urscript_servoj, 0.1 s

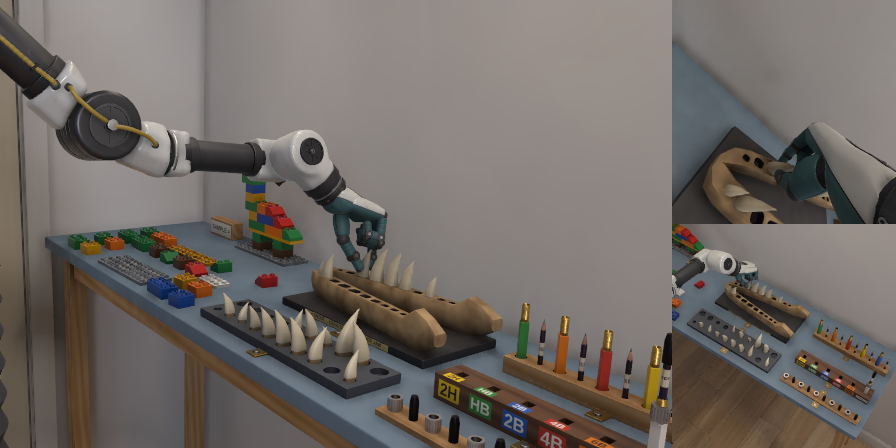R joints 39 9 45 -9 -44 5, 639 -376 878, 4 -23 -97, 99 -14 7, 0, tips 14 38 122, 16 59 125, 7 45 63, -10 43 56, -22 42 51. Torso joints 448. Base. Camera -250 -1221 1195, 68 70 -20, 72 -69 4
servoj([0.6780, 0.1596, 0.7841, -0.1626, -0.7667, 0.0888])
rq_move(255)
set_thumb([0.014, 0.038, 0.122])
set_index([0.016, 0.059, 0.125])
set_middle([0.007, 0.045, 0.063])
set_ring([-0.010, 0.043, 0.056])
set_little([-0.022, 0.042, 0.051])
set_torso([0.448])
set_base([0.000, 0.000, 0.0000])

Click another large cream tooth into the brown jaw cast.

servoj([0.6876, 0.1601, 0.7714, -0.1447, -0.7957, 0.0734])
set_thumb([0.020, 0.073, 0.104])
set_index([0.025, 0.020, 0.102])
set_little([-0.021, 0.042, 0.051])
set_base([0.000, 0.000, 0.0002])
